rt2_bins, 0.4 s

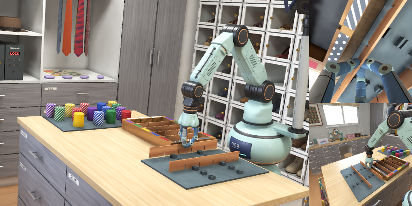R 487 34 58, 0 0 -100, 3 100 0, 0, tips 0 -9 146, 4 4 145, -6 5 145. Base. Camera 1700 1334 601, -60 -77 -20, -80 59 10

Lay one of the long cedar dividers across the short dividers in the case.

0 127 124 169 128 128 121 196 128 128 128 128 128 128 128 128 128 128 128 128
